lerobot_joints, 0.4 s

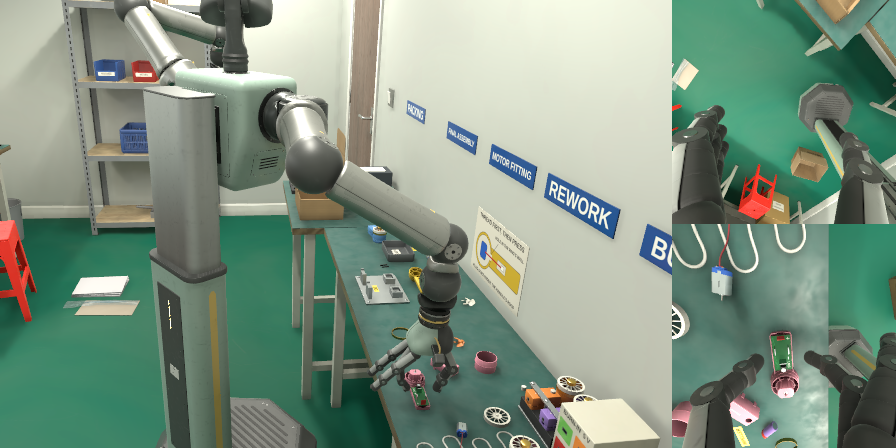R joints 90 133 -119 95 -64 -2 -88, 20 -667 47, -4 4 -100, -76 65 5, 46, tips 0 -32 145, 23 101 130, 0 31 147, -23 102 130. L joints 19 135 -16 129 -66 36 -146, 313 463 375, 0 0 -100, 0 -100 0, 126, tips 0 76 145, 23 -74 147, 0 -74 147, -23 -74 147. Torso joints 796. Base. Camera -759 -1164 727, 67 65 -35, 71 -71 4
{"right_j1.pos": 89.7, "right_j2.pos": 133.0, "right_j3.pos": -119.1, "right_j4.pos": 95.4, "right_j5.pos": -63.7, "right_j6.pos": -2.1, "right_j7.pos": -87.9, "right_grip.pos": 36, "right_thumb_x.pos": 0.0, "right_thumb_y.pos": -32.4, "right_thumb_z.pos": 145.1, "right_index_x.pos": 23.0, "right_index_y.pos": 101.2, "right_index_z.pos": 130.2, "right_middle_x.pos": 0.0, "right_middle_y.pos": 31.0, "right_middle_z.pos": 146.9, "right_ring_x.pos": -23.0, "right_ring_y.pos": 101.7, "right_ring_z.pos": 130.0, "left_j1.pos": 18.5, "left_j2.pos": 134.6, "left_j3.pos": -16.1, "left_j4.pos": 129.4, "left_j5.pos": -65.7, "left_j6.pos": 36.2, "left_j7.pos": -146.5, "left_grip.pos": 100, "left_thumb_x.pos": 0.0, "left_thumb_y.pos": 75.7, "left_thumb_z.pos": 144.9, "left_index_x.pos": 23.0, "left_index_y.pos": -74.1, "left_index_z.pos": 146.5, "left_middle_x.pos": 0.0, "left_middle_y.pos": -74.1, "left_middle_z.pos": 146.5, "left_ring_x.pos": -23.0, "left_ring_y.pos": -74.1, "left_ring_z.pos": 146.5, "t1.pos": 795.5, "forward.pos": 0.0, "left.pos": 0.0, "turn_left.pos": 0.0}

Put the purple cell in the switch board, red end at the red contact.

{"right_j1.pos": 89.3, "right_j2.pos": 133.1, "right_j3.pos": -118.5, "right_j4.pos": 95.7, "right_j5.pos": -64.0, "right_j6.pos": -2.0, "right_j7.pos": -87.8, "right_grip.pos": 36, "right_thumb_x.pos": 0.0, "right_thumb_y.pos": -32.7, "right_thumb_z.pos": 145.0, "right_index_x.pos": 23.0, "right_index_y.pos": 101.8, "right_index_z.pos": 129.7, "right_middle_x.pos": 0.0, "right_middle_y.pos": 31.2, "right_middle_z.pos": 146.8, "right_ring_x.pos": -23.0, "right_ring_y.pos": 102.3, "right_ring_z.pos": 128.8, "left_j1.pos": 18.6, "left_j2.pos": 134.7, "left_j3.pos": -16.1, "left_j4.pos": 129.4, "left_j5.pos": -65.7, "left_j6.pos": 36.3, "left_j7.pos": -146.5, "left_grip.pos": 100, "left_thumb_x.pos": 0.0, "left_thumb_y.pos": 75.7, "left_thumb_z.pos": 144.9, "left_index_x.pos": 23.0, "left_index_y.pos": -74.1, "left_index_z.pos": 146.5, "left_middle_x.pos": 0.0, "left_middle_y.pos": -74.1, "left_middle_z.pos": 146.5, "left_ring_x.pos": -23.0, "left_ring_y.pos": -74.1, "left_ring_z.pos": 146.5, "t1.pos": 795.4, "forward.pos": -0.1, "left.pos": -0.1, "turn_left.pos": 0.0}
